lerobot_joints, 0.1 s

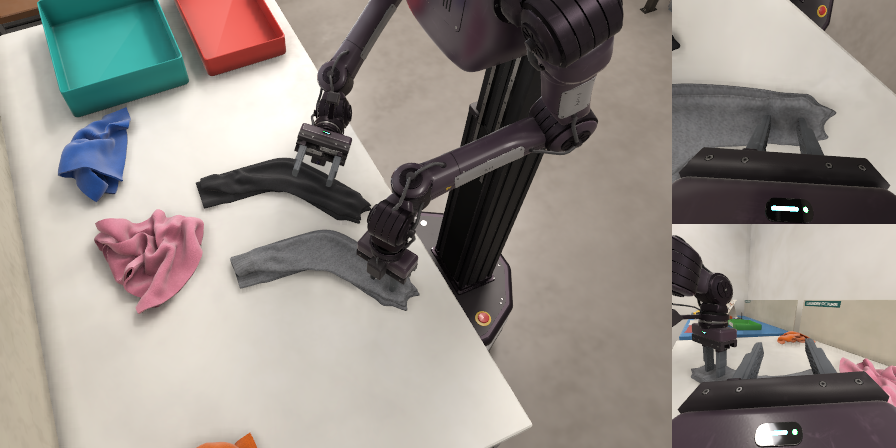R joints -19 20 -24 82 -33 44 159, 355 -10 963, 57 81 17, 78 -59 20, 60. L joints -26 -7 -6 104 37 -75 -5, 294 205 836, 0 0 -100, -48 88 0, 37. Torso joints 916. Base. Camera 597 692 1919, -21 -50 -84, -92 40 -2
{"right_j1.pos": -18.8, "right_j2.pos": 19.8, "right_j3.pos": -24.0, "right_j4.pos": 82.0, "right_j5.pos": -32.6, "right_j6.pos": 43.6, "right_j7.pos": 158.9, "right_grip.pos": 54, "left_j1.pos": -26.0, "left_j2.pos": -6.6, "left_j3.pos": -6.1, "left_j4.pos": 103.9, "left_j5.pos": 37.3, "left_j6.pos": -75.4, "left_j7.pos": -5.2, "left_grip.pos": 33, "t1.pos": 915.6, "forward.pos": 0.0, "left.pos": 0.0, "turn_left.pos": 0.0}

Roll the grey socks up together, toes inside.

{"right_j1.pos": -18.8, "right_j2.pos": 19.8, "right_j3.pos": -24.0, "right_j4.pos": 82.1, "right_j5.pos": -32.6, "right_j6.pos": 43.6, "right_j7.pos": 158.9, "right_grip.pos": 54, "left_j1.pos": -25.9, "left_j2.pos": -6.7, "left_j3.pos": -5.8, "left_j4.pos": 103.6, "left_j5.pos": 37.1, "left_j6.pos": -75.3, "left_j7.pos": -5.2, "left_grip.pos": 31, "t1.pos": 915.4, "forward.pos": -0.1, "left.pos": -0.1, "turn_left.pos": 0.0}
